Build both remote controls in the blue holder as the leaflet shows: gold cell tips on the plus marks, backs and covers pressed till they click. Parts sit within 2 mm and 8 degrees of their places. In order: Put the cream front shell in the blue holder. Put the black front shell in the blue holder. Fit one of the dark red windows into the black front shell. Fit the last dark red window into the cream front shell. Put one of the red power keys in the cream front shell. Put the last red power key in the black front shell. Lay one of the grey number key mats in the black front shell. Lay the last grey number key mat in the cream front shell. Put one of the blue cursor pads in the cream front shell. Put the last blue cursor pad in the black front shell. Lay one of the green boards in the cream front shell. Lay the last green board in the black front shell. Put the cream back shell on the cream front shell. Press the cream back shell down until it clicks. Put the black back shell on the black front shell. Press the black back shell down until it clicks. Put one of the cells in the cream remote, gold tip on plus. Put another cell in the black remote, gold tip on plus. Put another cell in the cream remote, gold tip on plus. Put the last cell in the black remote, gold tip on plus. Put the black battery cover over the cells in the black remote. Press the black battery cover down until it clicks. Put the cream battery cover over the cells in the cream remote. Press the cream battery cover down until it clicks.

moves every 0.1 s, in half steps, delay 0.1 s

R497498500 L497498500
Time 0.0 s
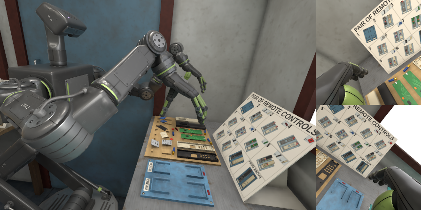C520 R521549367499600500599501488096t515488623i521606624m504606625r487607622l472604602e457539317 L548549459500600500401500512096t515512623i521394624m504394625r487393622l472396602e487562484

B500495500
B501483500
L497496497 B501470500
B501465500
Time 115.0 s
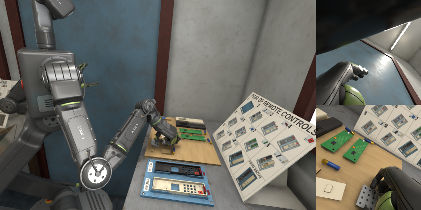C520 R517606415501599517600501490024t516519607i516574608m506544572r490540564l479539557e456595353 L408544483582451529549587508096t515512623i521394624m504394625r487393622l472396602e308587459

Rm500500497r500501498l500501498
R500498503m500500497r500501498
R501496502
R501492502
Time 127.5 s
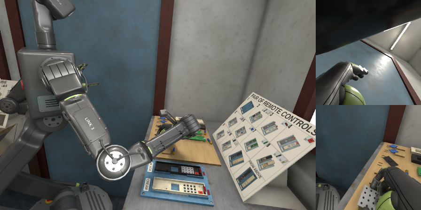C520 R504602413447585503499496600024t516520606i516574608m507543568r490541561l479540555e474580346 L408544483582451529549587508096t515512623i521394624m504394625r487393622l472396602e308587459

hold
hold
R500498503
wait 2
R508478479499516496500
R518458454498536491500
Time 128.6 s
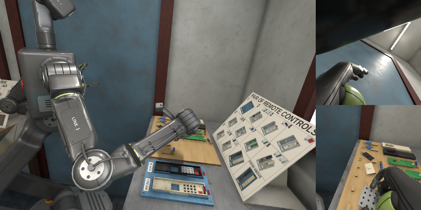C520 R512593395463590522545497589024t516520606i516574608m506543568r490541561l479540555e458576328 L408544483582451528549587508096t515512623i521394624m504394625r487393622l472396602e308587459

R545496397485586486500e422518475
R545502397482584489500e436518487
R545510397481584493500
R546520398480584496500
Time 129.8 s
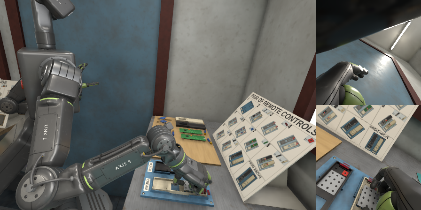C520 R532605352503599515600499491024t516520606i516574608m506543568r490541561l479540555e439583326 L408544483582451529549587508096t515512623i521394624m504394625r487393622l472396602e308587459

R500500503
hold
R500504503
R500508503
R500508503
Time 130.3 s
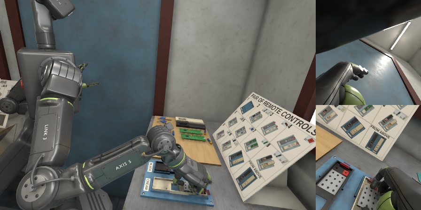C520 R532606352502599515600499491024t516520606i516574608m506543568r490541561l479540555e439584326 L408544483582451529549587508096t515512623i521394624m504394625r487393622l472396602e308587459

R500504503
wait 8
R501498502
hold
hold
R500500503
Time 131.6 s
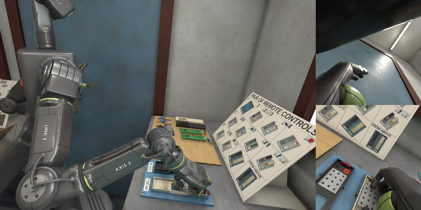C520 R532607352502599515600499491024t516520606i516574608m506543568r490541561l479540555e438584326 L408544483582451529549587508096t515512623i521394624m504394625r487393622l472396602e308587459

hold
R500502503
R501502502
hold
hold
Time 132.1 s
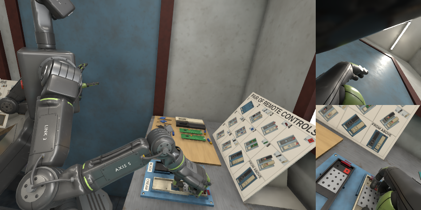C520 R532607352502599515600499491024t516520606i516574608m506543568r490541561l479540555e438584327 L408544483582451529549587508096t515512623i521394624m504394625r487393622l472396602e308587459

R500498503
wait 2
Ri501498499m500500499r500501499
Rt500501500i500499500r500500499
Rt500499500i500501500m500500501r500499500
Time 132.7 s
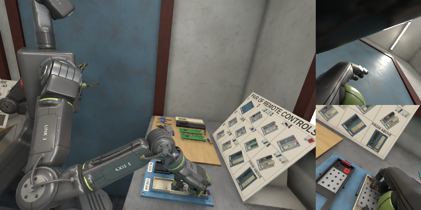C520 R532607352502599515600499491024t516520606i517574608m507543567r490541560l479540555e438584327 L408544483582451529549587508096t515512623i521394624m504394625r487393622l472396602e308587459

Rt499497501i499503500m500500501r500500501
Rt499495503i499505501
Rt499497502m500500501r500500501l500500501
Rt500498501m500500502r500500502l500500502
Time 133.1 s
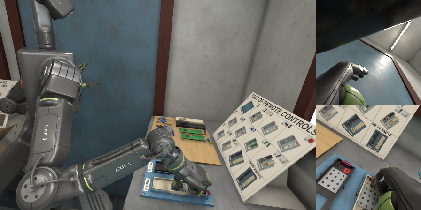C520 R532607352502599515600499491029t516516608i516579608m506543569r490541561l479540555e438584327 L408544483582451529549587508096t515512623i521394624m504394625r487393622l472396602e308587459

Rt500498500m500500502
hold
R500496503t500498500
R500492503t500498501
R501482502m500500501l500499501
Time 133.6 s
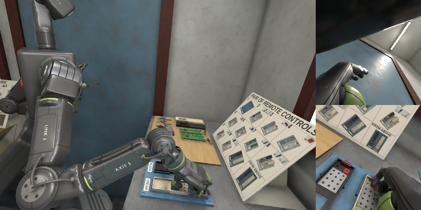C520 R532606352502599515600499491032t516514608i516579609m506543570r490541563l478540557e438584326 L408544483582451529549587508096t515512623i521394624m504394625r487393622l472396602e308587459

R501474502m500500502r500500502
R500476503m500500503l500500502
R500482503r500500502
hold
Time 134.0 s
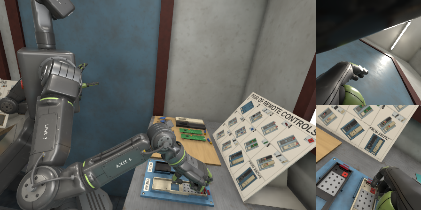C520 R532602352502599515600499491032t516514609i516579609m506543573r490541565l478540559e440583326 L408544483582451529549587508096t515512623i521394624m504394625r487393622l472396602e308587459

Rm500500501r500499501l501500501
hold
hold
R499476517500498500500t501505498i501495499
R496456538500494500500
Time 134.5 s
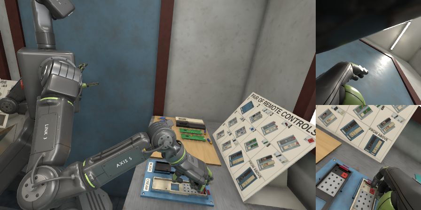C520 R532600353502599515600499492031t516515608i516578608m506543574r490540566l479540559e441582325 L408544483582451529549587508096t515512623i521394624m504394625r487393622l472396602e308587459

R493456573498488501500
R488468604498484501500t500500499
R485478622497482500500t500502499i501496499m500500498r500501498l500500499
R485484625496482501500t500501500i500499500m499500500r499500500l500499500
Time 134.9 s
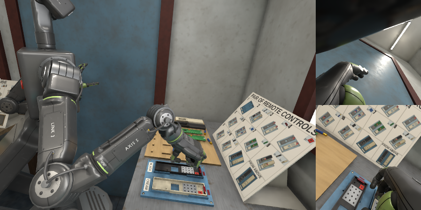C520 R529593373501599514600499503025t516519606i517573607m506543574r490540565l479540559e450579326 L408544483582451529549587508096t515512623i521394624m504394625r487393622l472396602e308587459

R485490625497480503500t500502500i500497500m500500499r500500499l500500499
R485492628498480501500t500500501i499502500m500500501r500500501l500500501
R484494626499482498500t499500500r500500501
R485496625497482500500t500499500i500502500
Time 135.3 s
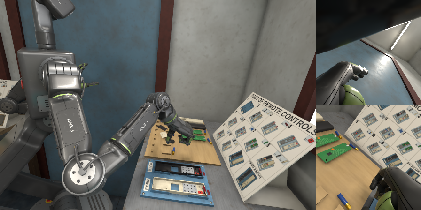C520 R526591400498599511599500517023t516520607i516573607m506543574r490540565l479539560e465576333 L408544483582451529549587508096t515512623i521394624m504394625r487393622l472396602e308587459

R485498625498480501500
R485500628498480501500
R483502629499480498500
R484504626499482498500
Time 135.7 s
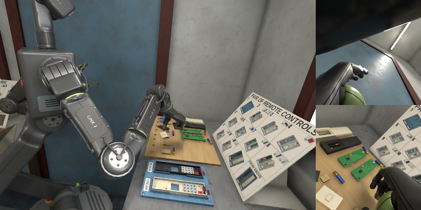C520 R522592427497600508595501531024t516519607i517574607m506543574r490540566l479539560e477579352 L408544483582451529549587508096t515512623i521394624m504394625r487393622l472396602e308587459

R484506626497482500500
R485508625497480500500
R485512625499480498500
R484516621499482498500
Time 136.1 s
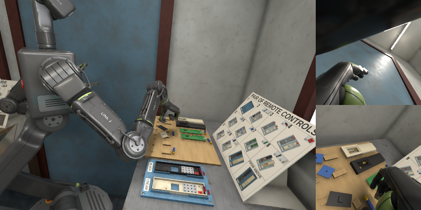C520 R519594454496600505590501544024t516519607i517574607m506543574r490540566l479539560e483582375 L408544483582451529549587508096t515512623i521394624m504394625r487393622l472396602e308587459

R485518607499484498500
R489522587499486498500
R493528559
R495530531502496499500
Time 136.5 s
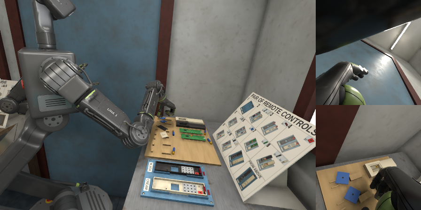C520 R516599473496600503585502553024t516519607i517574607m506543574r490540566l479539560e483582390 L408544483582451529549587508096t515512623i521394624m504394625r487393622l472396602e308587459

R498520510
hold
hold
hold
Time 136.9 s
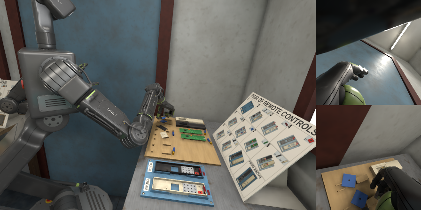C520 R516601474496600504585501553024t516519607i517574607m506543574r490540566l479539560e482583391 L408544483582451529549587508096t515512623i521394624m504394625r487393622l472396602e308587459

hold
hold
hold
R500500497
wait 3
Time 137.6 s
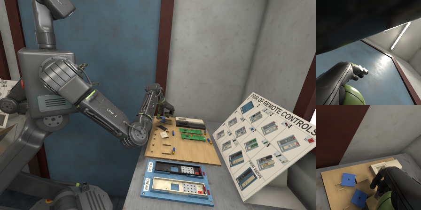C520 R516601474496600504585501553024t516519607i517574607m506543574r490540566l479539560e482583390 L408544483582451529549587508096t515512623i521394624m504394625r487393622l472396602e308587459

R497514508
R493530517
R495528512
R500518503
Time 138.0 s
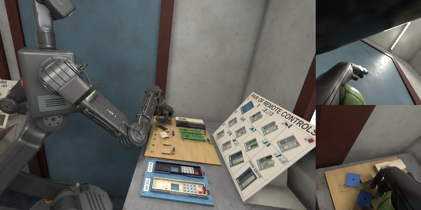C520 R515606476496600504585501553024t516519607i517574607m506543574r490540566l479539560e480585391 L408544483582451529549587508096t515512623i521394624m504394625r487393622l472396602e308587459

R502510499
R500506497
hold
R500500500
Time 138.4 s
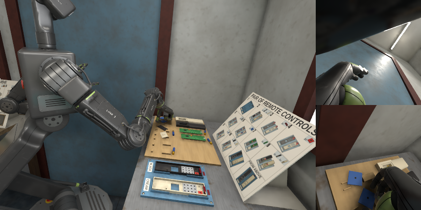C520 R515608476496600504585501553024t516519607i517574607m506543574r490540566l479539560e479585391 L408544483582451529549587508096t515512623i521394624m504394625r487393622l472396602e308587459

hold
hold
R502500499
hold
hold
R500500500
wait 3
Rt501511500i501490501
Rt500502500i500498500m500500499r500500499l500500499
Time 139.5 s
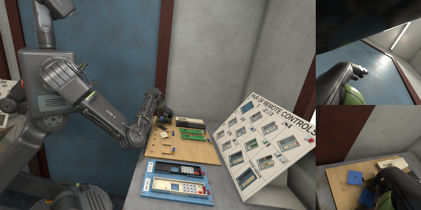C520 R515608476496600504585501553021t517521607i517572608m506543574r490540566l479539560e479585391 L408544483582451529549587508096t515512623i521394624m504394625r487393622l472396602e308587459

Rt500502500i500497500m500500501r500501500l500499500
Rt500497499i500498499
Rt500500499i501495499m500500498r500500499l501500499
Rt500501499r500500497l501500497
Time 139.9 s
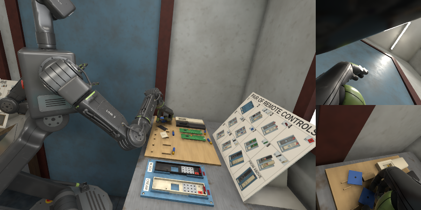C520 R515608476496600504585501553017t517523606i517567607m506543574r490541566l479539560e479585391 L408544483582451529549587508096t515512623i521394624m504394625r487393622l472396602e308587459

Rt500504500i500496500m500501500r500500501l500501500
Rt500501500i500499500m500500502r500500501l500500501
Rt500502499i500498499m500500499r500500499l500501500
Rm500500497r500500497l500500497
Rt500503499i500496499m500500497
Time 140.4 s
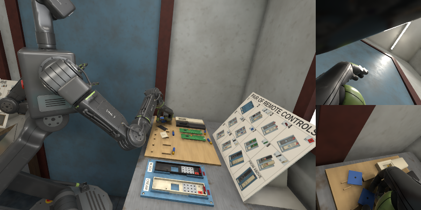C520 R515608476496600504585501553016t517524606i517566607m506544573r490541564l479539558e479585391 L408544483582451529549587508096t515512623i521394624m504394625r487393622l472396602e308587459

Rm500500497r500500497l500500498
Rm500500497l501501498
hold
R501500502m500500498r500501499
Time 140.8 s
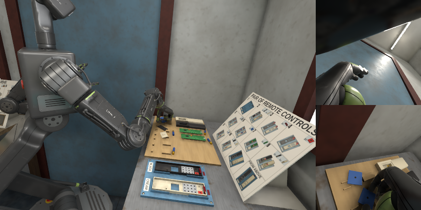C520 R515608476497600504585501553015t517525607i517567608m506544569r490540561l479540555e479585391 L408544483582451529549587508096t515512623i521394624m504394625r487393622l472396602e308587459

R501496502
R501492502
R500486503
R497480503
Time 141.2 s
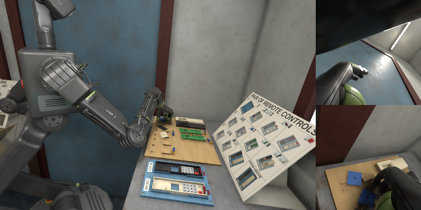C520 R516607476496600504585501553015t517525607i517567608m506544567r490541560l479540555e480585391 L408544483582451529549587508096t515512623i521394624m504394625r487393622l472396602e308587459

R497474503
R498478501
hold
hold
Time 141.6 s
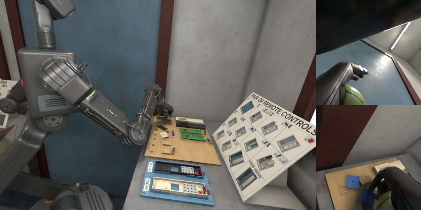C520 R515602476496600504585501553015t517525607i517567608m506544567r490541560l479540555e481584392 L408544483582451529549587508096t515512623i521394624m504394625r487393622l472396602e308587459

hold
R501480477500502500500
R502462451501506502500
R505460415501512502500
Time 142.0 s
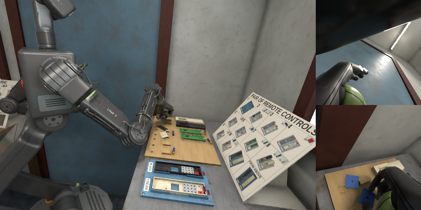C520 R515600473497600504585501552015t517525607i517567608m506544567r490541560l479540555e482583389 L408544483582451529549587508096t515512623i521394624m504394625r487393622l472396602e308587459

R505470391503516503500
R505478378504518502500e495498398
R505484376504520502500
R507488374503520503500
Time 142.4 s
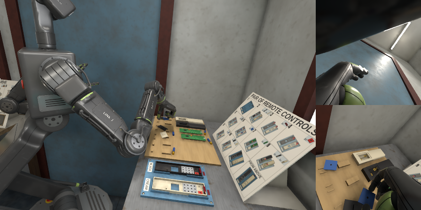C520 R516594450497600508591500542015t517525607i517567608m506544567r490541560l479540555e480583368 L408544483582451529549587508096t515512623i521394624m504394625r487393622l472396602e308587459

R505492376501518502500
R505494376501518502500
R505496376503518503500
R506498377504518502500
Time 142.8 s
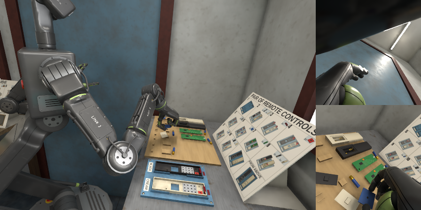C520 R518592422497599511596500528015t517525607i517567608m506544567r490541560l479540555e472579343 L408544483582451529549587508096t515512623i521394624m504394625r487393622l472396602e308587459

R506500377503518500500e428476403
R505502378503520500500e417492427
R506504380503520500500e410506446
R508508379501518502500
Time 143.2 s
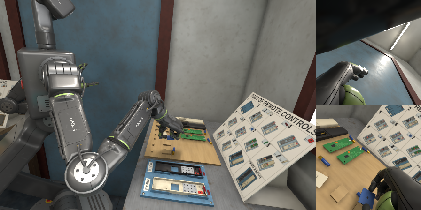C520 R519592395498599515599499514015t517525607i517567608m506544567r490541560l479540555e454577326 L408544483582451528549587508096t515512623i521394624m504394625r487393622l472396602e308587459

R506512377501518502500
R506516377503520500500
R505520381502520499500
R505528394502516499500
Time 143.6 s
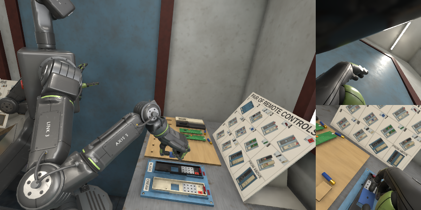C520 R520595368501598518600499500015t517525607i517567608m506544567r490541560l479540555e436581323 L408544483582451529549587508096t515512623i521394624m504394625r487393622l472396602e308587459

R506534412500514500500
R503538446500510500500
R501536477
R500522494
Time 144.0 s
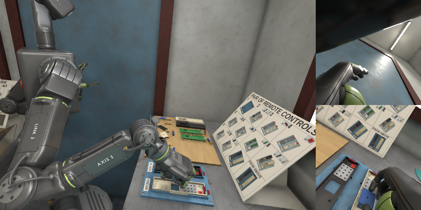C520 R521602352502598519600499492015t517525607i517567608m506544567r490541560l479540555e428583324 L408544483582451529549587508096t515512623i521394624m504394625r487393622l472396602e308587459

hold
hold
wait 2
R501498504
R501498507
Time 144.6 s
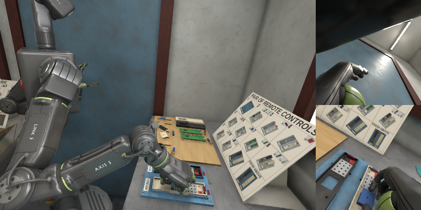C520 R521604352503598518600499492015t517525607i517567608m506544567r490541560l479540555e428583324 L408544483582451529549587508096t515512623i521394624m504394625r487393622l472396602e308587459

hold
hold
hold
R498504501t499501500i501495498
R496510501500500497500
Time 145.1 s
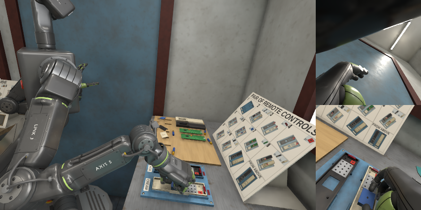C520 R521604352503598518600499492015t517525607i517567608m506544567r490541560l479540555e427584324 L408544483582451529549587508096t515512623i521394624m504394625r487393622l472396602e308587459

R497510503
R500504503
hold
hold
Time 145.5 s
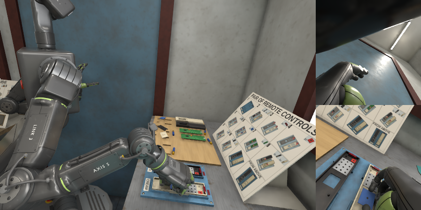C520 R520606352504598519600498492015t516524608i517566608m506544567r490541560l479540555e426584325 L408544483582451529549587508096t515512623i521394624m504394625r487393622l472396602e308587459

hold
R500498503501502504500
R501498502501504507500
hold
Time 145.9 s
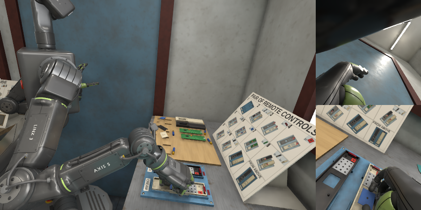C520 R520606352501598519600500490015t516524608i517566608m506544567r490541560l479540555e427584325 L408544483582451529549587508096t515512623i521394624m504394625r487393622l472396602e308587459

R503500503
hold
R500502503
R500502503
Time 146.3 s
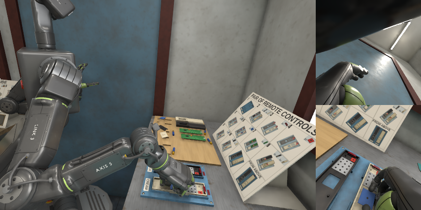C520 R520607352501598519599501490015t516524608i517566608m506544567r490541560l479540555e427584325 L408544483582451529549587508096t515512623i521394624m504394625r487393622l472396602e308587459

R500504503
hold
hold
Ri500497499
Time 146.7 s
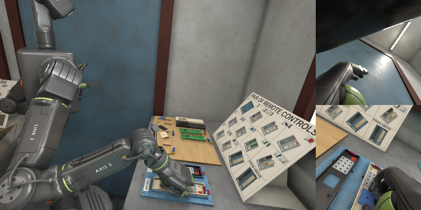C520 R520607352501598519599501490015t516525608i517566608m506544567r490541560l479540555e427584325 L408544483582451529549587508096t515512623i521394624m504394625r487393622l472396602e308587459

Rt500500499i500499500
Rt500499500i500501500
Rt500496500i500503500
Rt499494501i499506500
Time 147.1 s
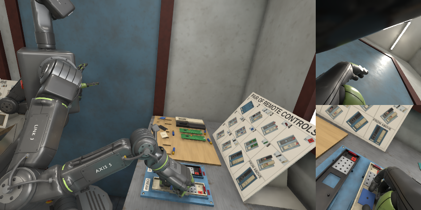C520 R520607352501598519599501490017t516523607i517567608m506544567r490541560l479540555e427584325 L408544483582451529549587508096t515512623i521394624m504394625r487393622l472396602e308587459

Rt499495500i499507500m500500503r500500502l500500502
Rt500497499m500500505l500499503
Ri500504500m500500505l500498503
R501498502t501501499i500503500m500500504r500500502l500499503
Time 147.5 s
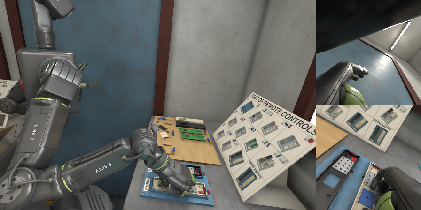C520 R520607352501598519599501490025t516518607i517573607m506544572r490541562l479539557e427584325 L408544483582451529549587508096t515512623i521394624m504394625r487393622l472396602e308587459

R501496502t501502500
R501490502t500502500r500500502
R500480503i500499500r500500502
R500474503i500498500
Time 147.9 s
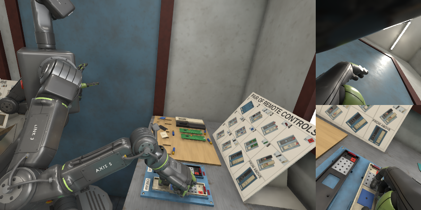C520 R520605352501598519599501490024t516520606i517575608m506543574r490541565l479539559e428584325 L408544483582451529549587508096t515512623i521394624m504394625r487393622l472396602e308587459

R500478503r500499501
R500484503
R501490502
hold
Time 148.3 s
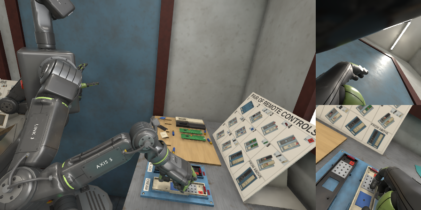C520 R520602352501598519599501490023t516521606i517573607m506543574r490540566l479539559e429583324 L408544483582451529549587508096t515512623i521394624m504394625r487393622l472396602e308587459

hold
hold
R500476521498496501500t500499500i500501500
R500454545498490501500
R499456584497482500500
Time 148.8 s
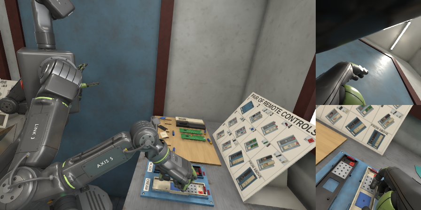C520 R520598355500598519600501492023t516520606i517574607m506543574r490540566l479539559e433581323 L408544483582451529549587508096t515512623i521394624m504394625r487393622l472396602e308587459

R497470617497474500500
R496480634496470501500e574474499
R497486639496470501500e585468503
R497490639497468500500
